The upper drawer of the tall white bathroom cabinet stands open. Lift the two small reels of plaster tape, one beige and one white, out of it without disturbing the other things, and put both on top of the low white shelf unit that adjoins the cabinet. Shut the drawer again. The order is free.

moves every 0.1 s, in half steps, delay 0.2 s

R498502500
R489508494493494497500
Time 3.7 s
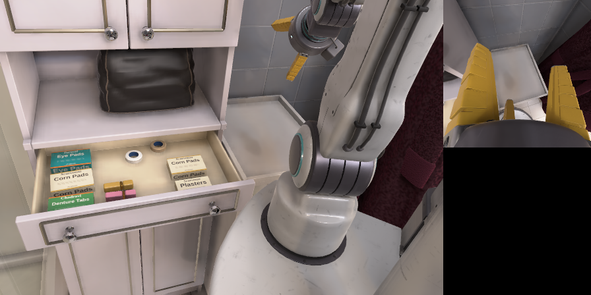C538 R550573439502561579594471520101e546495339

R471518482485486494500
R457524474480480491500
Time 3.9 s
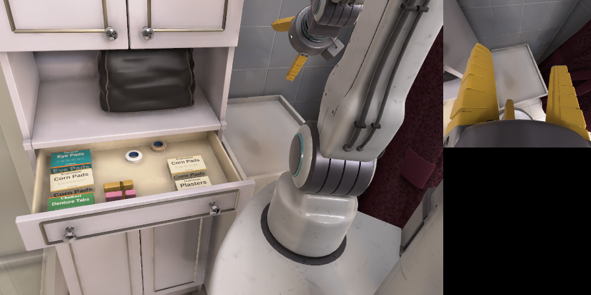C538 R549574439502563578593471522101e547495339

R451528469476474490500
R446532466476472490500
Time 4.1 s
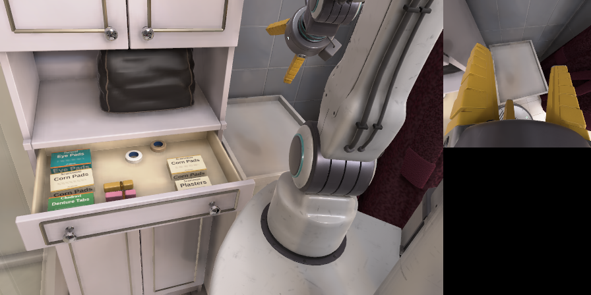C538 R546575437499567574591470528101e547495338

R444534466478470489500
R442536467482468489500
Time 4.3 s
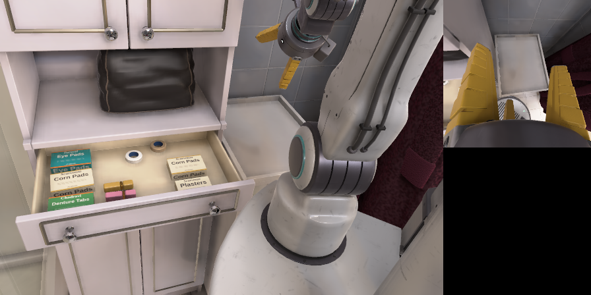C538 R541578433495573568587469539101e547496338

R442536469484468488500
R440536469484468490500
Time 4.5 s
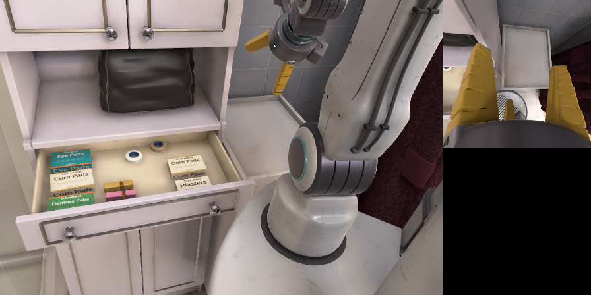C538 R535582430492578562580469551101e548495339

R436536470486466490500
R437536472486466490500
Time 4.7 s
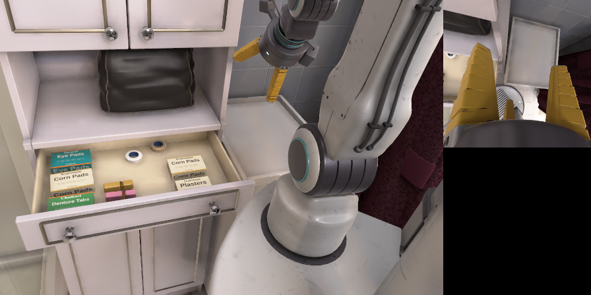C538 R530585426488582556572469562101e548495340

R435536472488466490500
R433536474491464491500
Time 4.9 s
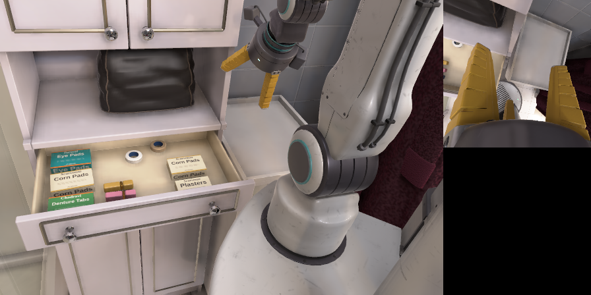C538 R524589423485585550563469572101e548495343

R433538474493464491500
R431538476495464493500
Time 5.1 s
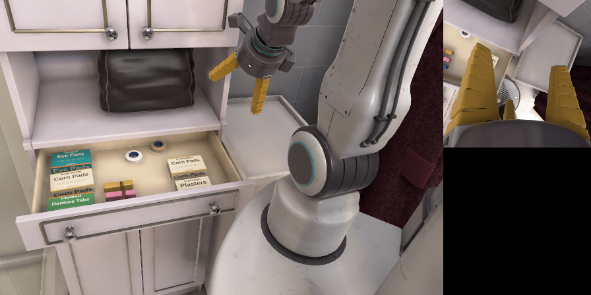C538 R516594420482588543549470582101e546495349

R428538477497462492500
R426540477499462494500
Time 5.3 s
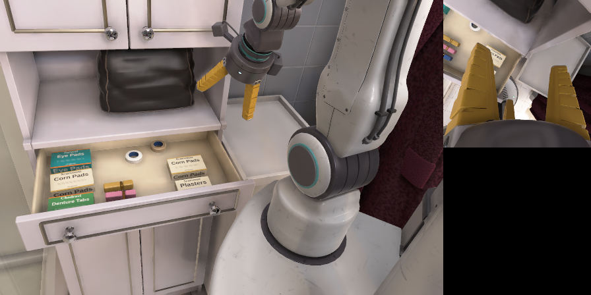C538 R511596418480590540540470587101e545495351

R426542477501462496500
R424542478504464497500
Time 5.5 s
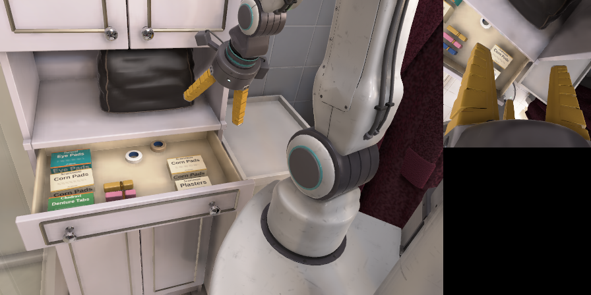C538 R504600416478591536526470592101e542496355

R420542478508464499500
R418544481510464500500
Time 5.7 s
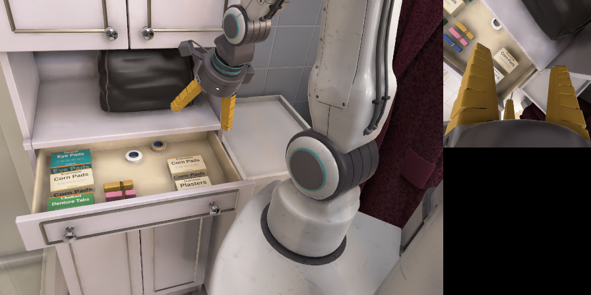C538 R495606413474591533509468594101e535497362

R418544483513464504500
R419544485517466507500
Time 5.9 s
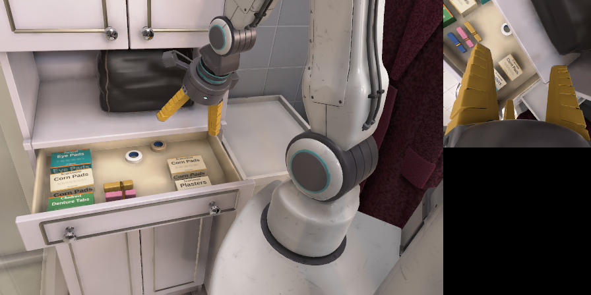C538 R489609412471590532499466594101e532498364

R421542486520468511500
R423542490520472513500
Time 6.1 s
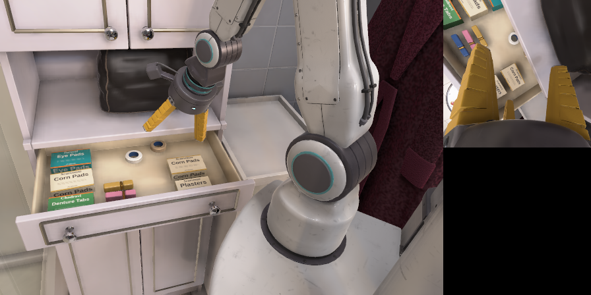C538 R481614411466588533488461591101e525501369

R428540493523474517500
R433538496525478520500
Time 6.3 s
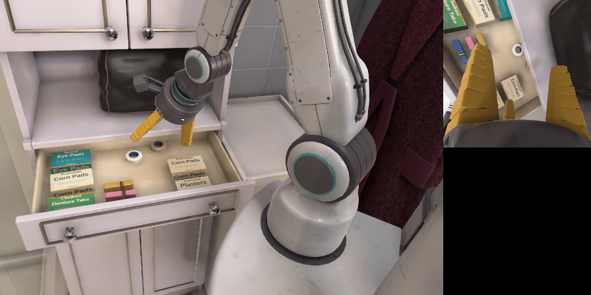C538 R473618410459584535479454586101e518504372

R439536499526480522500
R444534503526484522500
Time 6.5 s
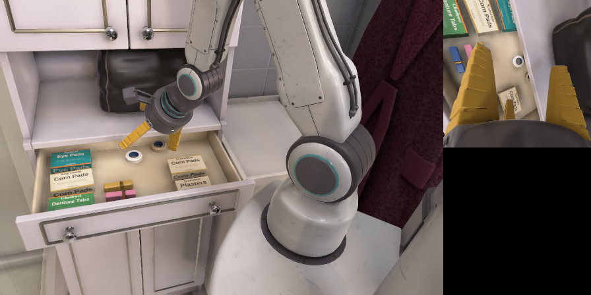C538 R465622409451579538474446580101e510509376

R447530508528486524500
R452528514528488524500
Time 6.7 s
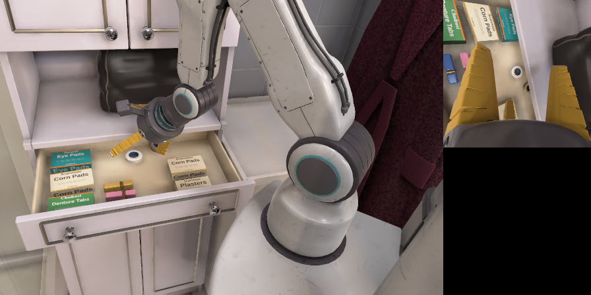C538 R459626409443571541473437573101e502515379

R458526517526492522500
R472518515517496518500
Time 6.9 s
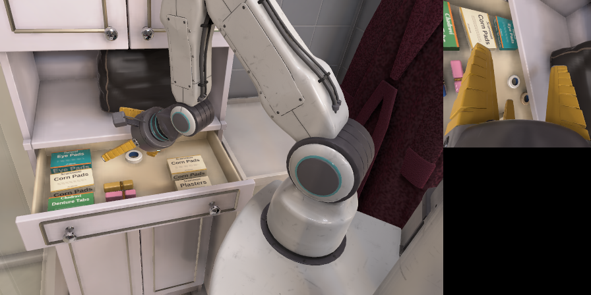C538 R454629411435562545476428564101e495523383

R489510506507498509500
hold
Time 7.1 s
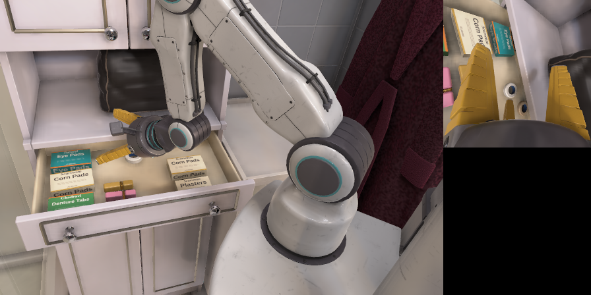C538 R450631412430553548480421557101e489532386

hold
R500502500500500500500
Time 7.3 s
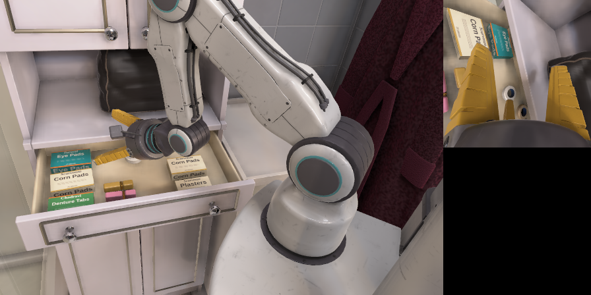C538 R449632413428550548481419556101e487536387

hold
hold
R500504502
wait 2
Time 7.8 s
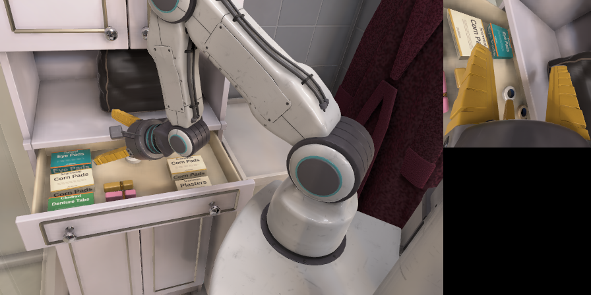C538 R449632413428550548481419556101e487536387

R500504502
R492510511505500505500
